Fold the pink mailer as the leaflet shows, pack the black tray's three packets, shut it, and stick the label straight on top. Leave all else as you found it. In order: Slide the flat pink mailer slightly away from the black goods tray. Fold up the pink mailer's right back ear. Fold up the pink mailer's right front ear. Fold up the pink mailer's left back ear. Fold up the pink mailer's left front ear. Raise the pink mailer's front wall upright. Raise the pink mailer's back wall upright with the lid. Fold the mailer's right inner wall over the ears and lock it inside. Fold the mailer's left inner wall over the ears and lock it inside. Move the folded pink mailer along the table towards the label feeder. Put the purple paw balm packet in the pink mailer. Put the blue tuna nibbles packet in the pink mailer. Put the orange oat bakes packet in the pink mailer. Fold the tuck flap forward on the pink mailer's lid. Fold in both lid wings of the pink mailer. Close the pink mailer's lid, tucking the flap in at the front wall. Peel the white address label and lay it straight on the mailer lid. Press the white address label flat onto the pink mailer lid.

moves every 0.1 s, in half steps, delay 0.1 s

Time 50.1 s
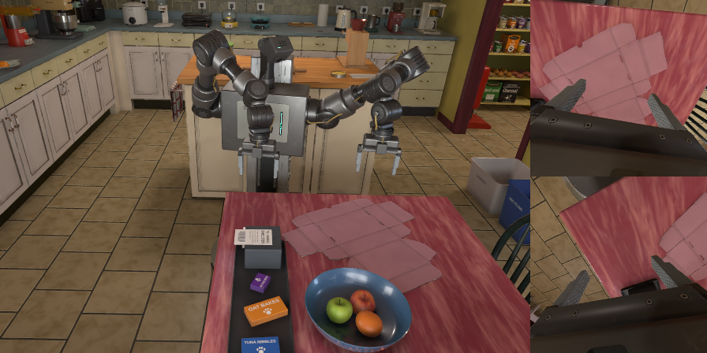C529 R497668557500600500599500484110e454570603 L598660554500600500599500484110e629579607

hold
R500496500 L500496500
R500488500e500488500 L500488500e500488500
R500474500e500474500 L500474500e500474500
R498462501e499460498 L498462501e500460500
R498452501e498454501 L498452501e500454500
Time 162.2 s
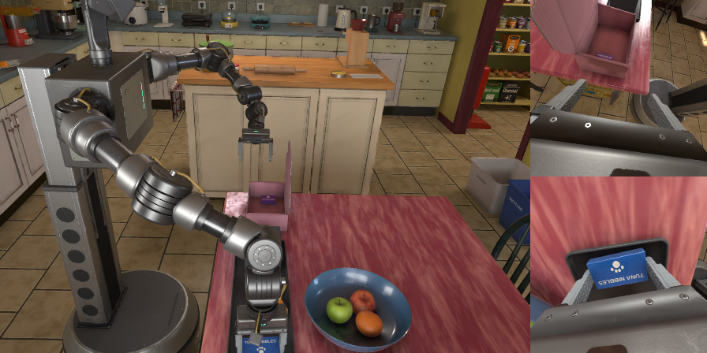C529 R501706408500600500400500492088e448609425 L493680609501567425400500499110e447597691

R500454500e492462486
R500410500e481434476
R498380501e478420474
R498384508500502500500
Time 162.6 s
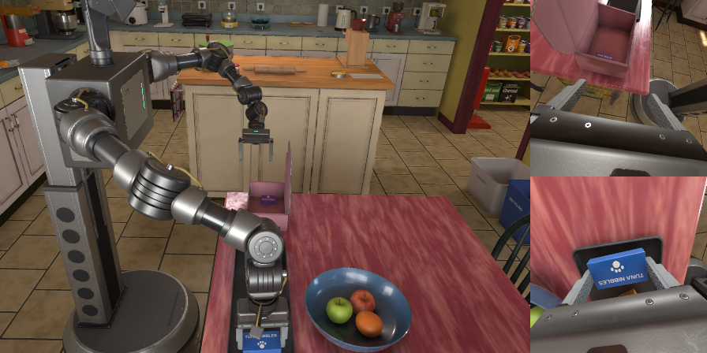C529 R501698408500600500400500492088e446602423 L493680609500567425400500499110e447597691

R502416543
R504454583
R506484610500502500500e503480505
R505494620e516480516 Le502494499
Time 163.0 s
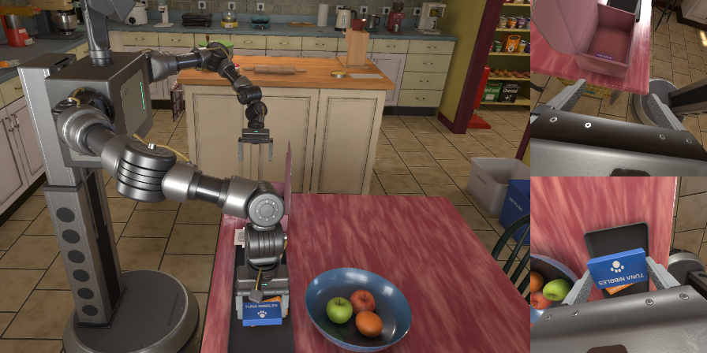C529 R501681416500600500400500493088e443592419 L493680609501567425400500499110e447597691

R504498623501502502500
R506498622501502502500
R505504620
R506502622500502500500e538490541
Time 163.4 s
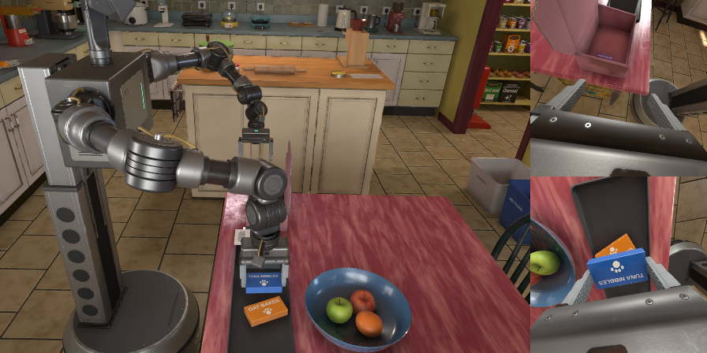C529 R502680439500600500400500494088e447589423 L493679609501567425400500499110e447596691

R505500620e542480548
R504498623500502500500
R506496622
R505502620503504501500
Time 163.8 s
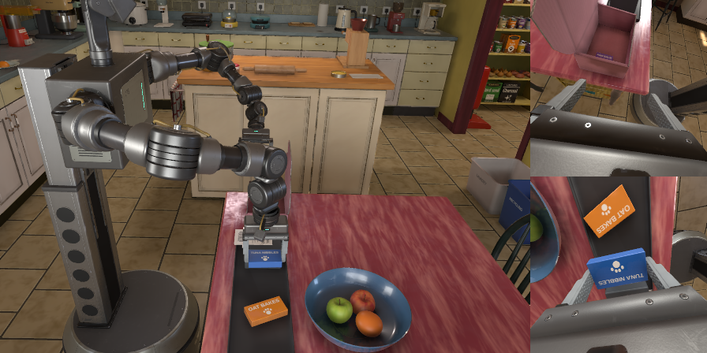C529 R503680463500600499400500496088e455587433 L493679609501567425400500499110e447596691

R507500619
R505500620e545494578
R504500623500500500500e546478591
R505498620500502500500
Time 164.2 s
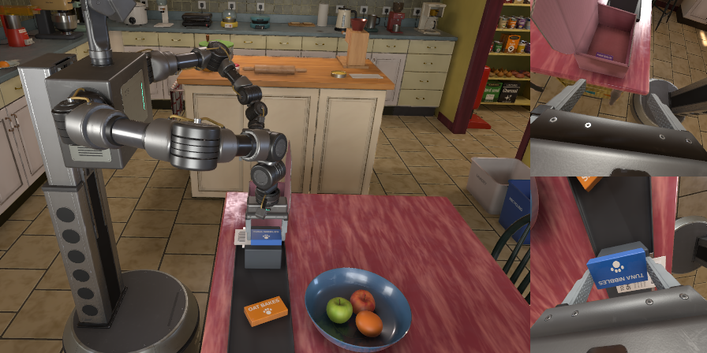C529 R504680486500600500400500497088e464588446 L493680609501567425400500499110e447596691

R505498620
R506500622500502500500
R507500619500502500500
R505500620
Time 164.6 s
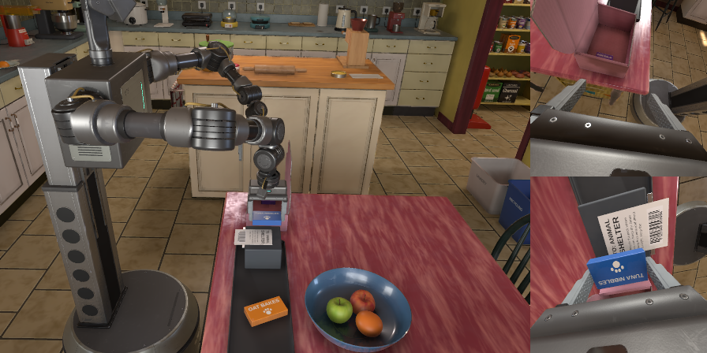C529 R504680510500600500400500499088e472587465 L493680609501567425400500499110e447596691

R505498620502502499500
R504504618e512504609
R504532595500502500500e509520594
R504558567500502500500
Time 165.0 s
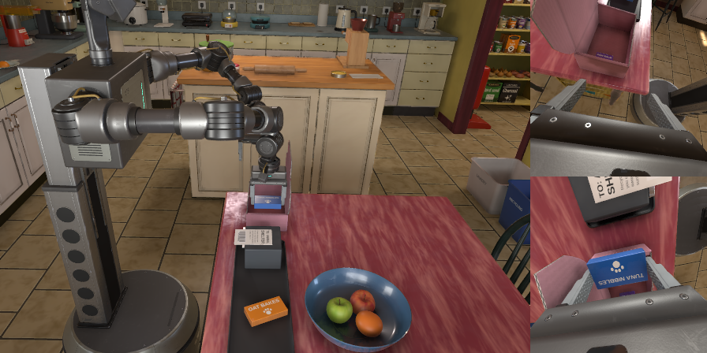C529 R505680533500600500400500500088e475589485 L493680609501567425400500499110e447596691

R501552534
hold
hold
R497498499
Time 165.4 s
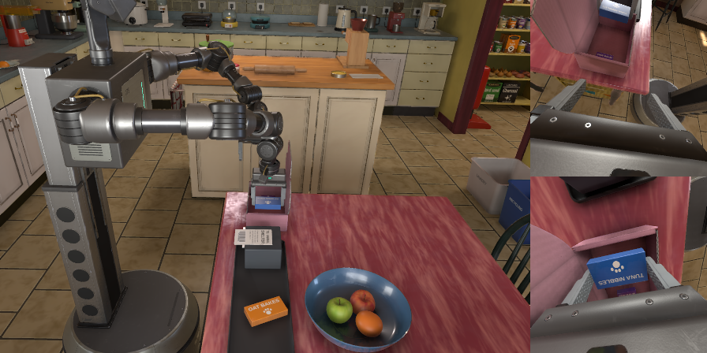C529 R506689542500600500400500501088e476595495 L493680609501567425400500499110e447596691

hold
hold
R502536499
R501568497
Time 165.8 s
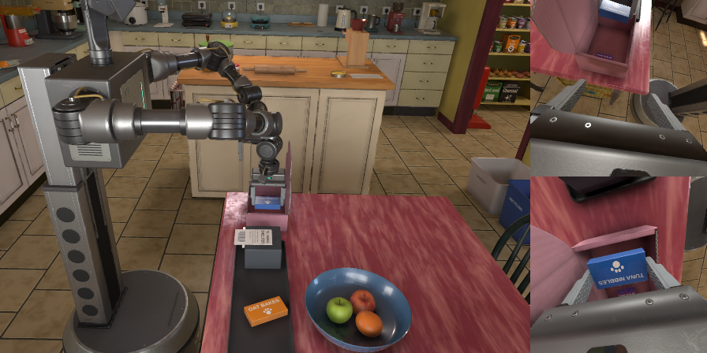C529 R505688542500600500400500501088e476595495 L493680609501567425400500499110e447596691

R499586498
R502570499
R498550501
R499532498499502498508
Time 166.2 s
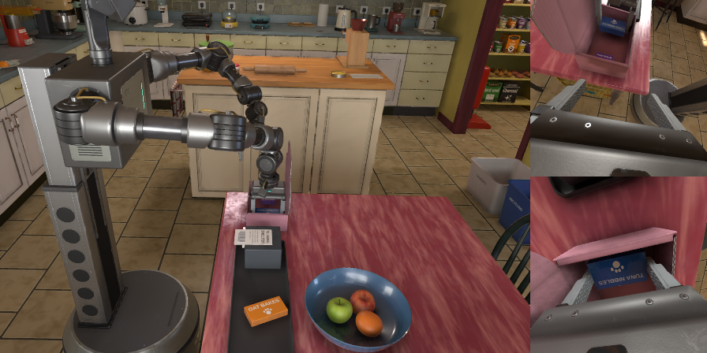C529 R506702542500600500400500501088e475604497 L493680609501567425400500499110e447596691

R500514500
hold
hold
R500492500
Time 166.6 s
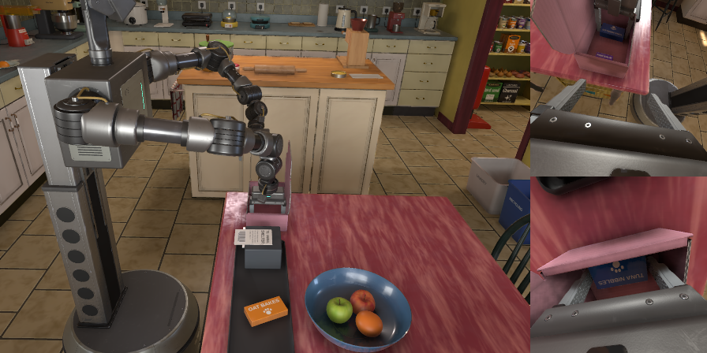C529 R506706542500600500400500502096e475608498 L493680609501567425400500499110e447596691

R500456500
R500412500500498500500
R499390498502490499500e506416475
R499394494501480497497
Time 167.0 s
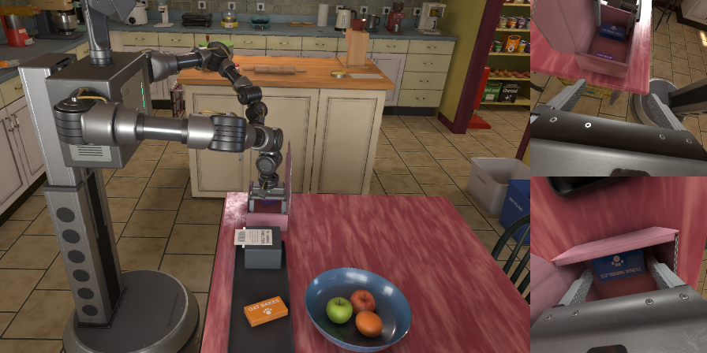C529 R506699542500600500400500501096e475602497 L493680609500567425400500499110e447596691

R499424475500470496500
R499456454499464494497
R497484432500460493500
R498494420500460493497
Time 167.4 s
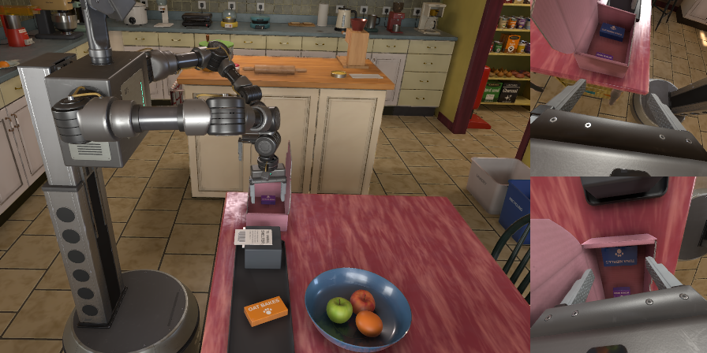C529 R505683538504600500401504483091e476589489 L493680610501567425400500500110e447596691

R497500416499460494500
R497500416499460494497
R498500418499460494500
R498500418499460494497
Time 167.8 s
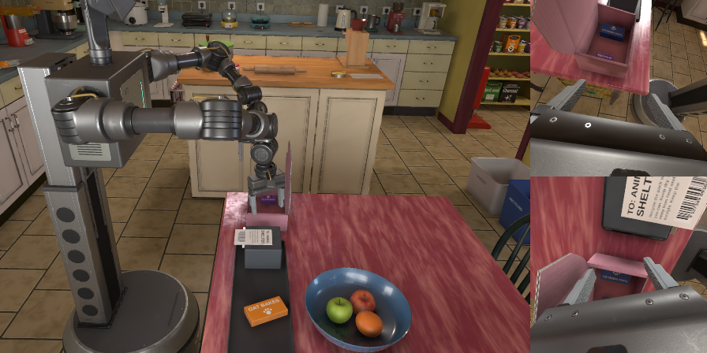C529 R505682522508600502410508457085e474586473 L493680609501567425400500500110e447596691

R498500418499460494500e474482423
R497498416499460491497e470482425
R497498416499462491500
R498498418498462492497
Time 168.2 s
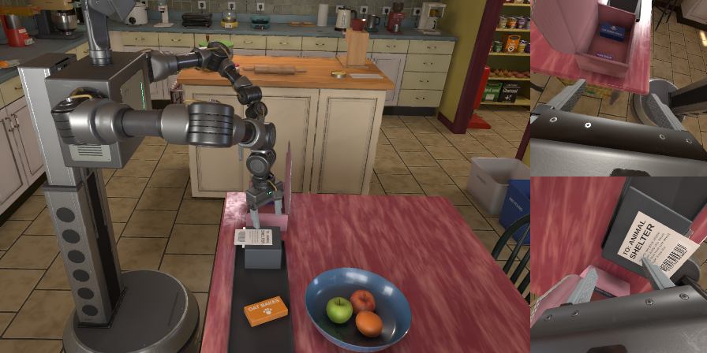C529 R505682506512599504426512434079e469583458 L493680609501567425400500499110e447596691

R497500419499460494500
R498500418498460492497
R498500418495460491500e458514427
R499500419494460490497e456512433
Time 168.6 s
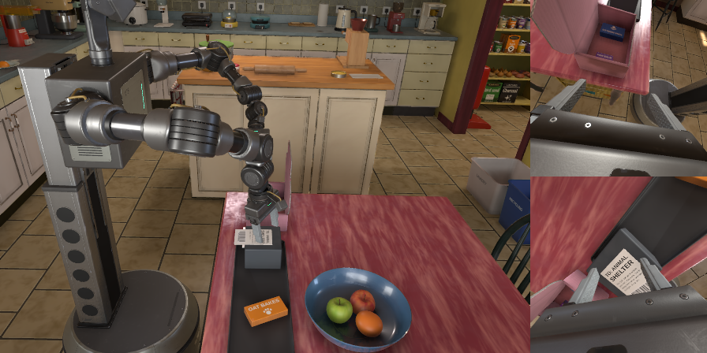C529 R505682490516598507446514417073e462582443 L493680609501567425400500499110e447596691

R498500420492460491500
R498500420492462491500e455508443
R499498422494462490500e448514438
R497502419494462490500e448516442
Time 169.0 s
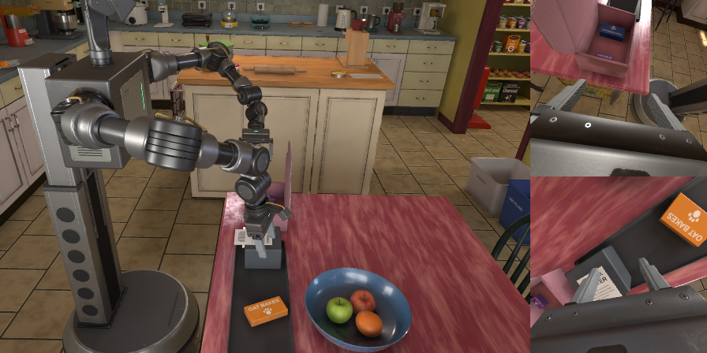C529 R505682475521598507471513405070e453584431 L493680609501567425400500499110e447596691

R497500419494460490500
R499498422492460491500e448512451
R499498422492460491500e448518454
R498500420492462491500
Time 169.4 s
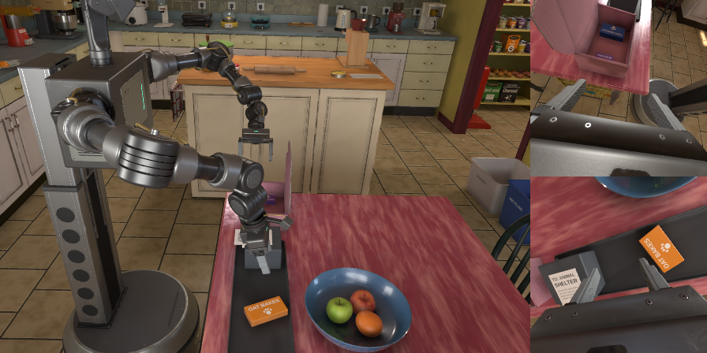C529 R504682459525596509498510401070e443586420 L493679609501567425400500499110e447596691

R498502420494462490500
R497502423494460490500
R498516437491460489500
R498528457491464489500
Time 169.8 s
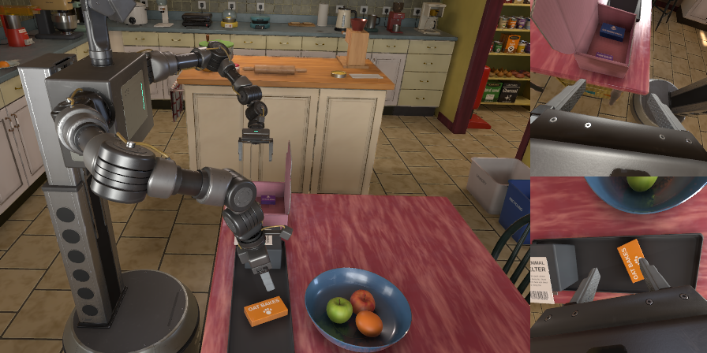C529 R504682443529595512524505403070e434589412 L493680609501567425400500499110e447596691

R500528479493476492500
hold
hold
R500498500
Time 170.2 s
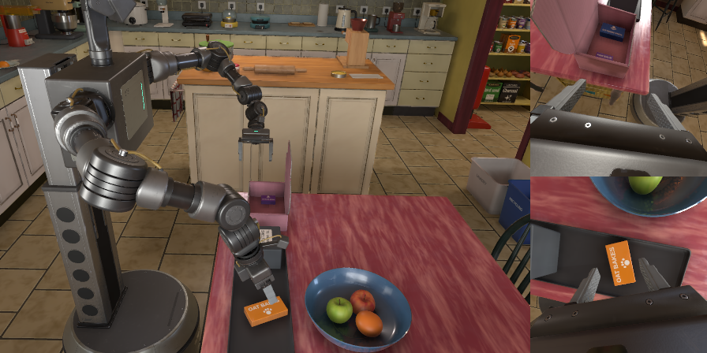C529 R504687438531594513541499409070e431591410 L493680609501567425400500499110e447596691

R500498500
hold
R500506500
R500538500
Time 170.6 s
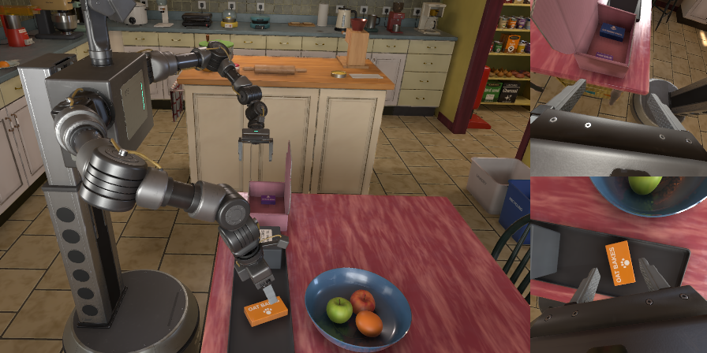C529 R504686438531594513541499409070e431591410 L493680609501567425400500499110e447596691

R499570498
R499580498
R501564497502500499500
R502548499
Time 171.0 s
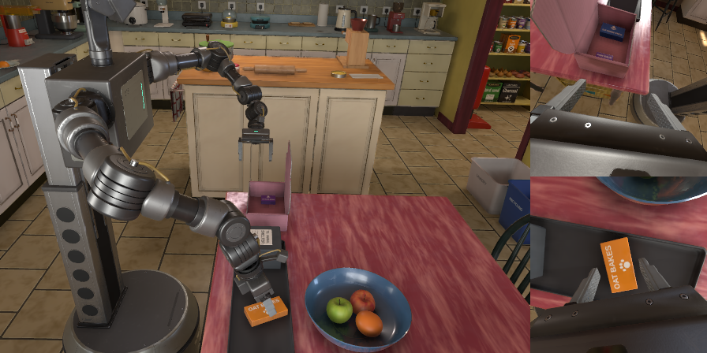C529 R504698437531594513541500409070e433597412 L493680609501567425400500499110e447596691

R500538500
R500522500
hold
R500502500
